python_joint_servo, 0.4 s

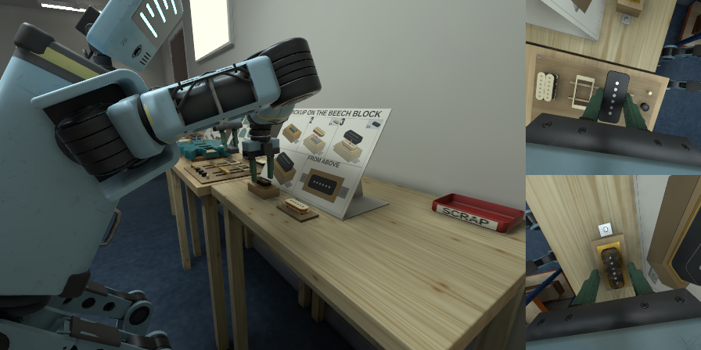R joints -38 147 68 106 104 -76 166, 498 -148 57, 2 0 -100, 99 -16 2, 50. L joints 135 31 -96 91 -68 80 -41, 538 98 119, -4 -24 -97, -99 16 0, 35. Torso joints 354. Base. Camera 17 -741 285, 61 74 -28, 77 -64 -3
right.servo_j([-0.659, 2.560, 1.186, 1.842, 1.815, -1.328, 2.903])
right.gripper.move(0.050)
left.servo_j([2.365, 0.542, -1.679, 1.586, -1.189, 1.402, -0.708])
left.gripper.move(0.035)
torso.move(0.354)
base.move(0.000, 0.000, 0.000)

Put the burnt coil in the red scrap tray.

right.servo_j([-0.668, 2.561, 1.177, 1.844, 1.804, -1.314, 2.906])
left.gripper.move(0.000)
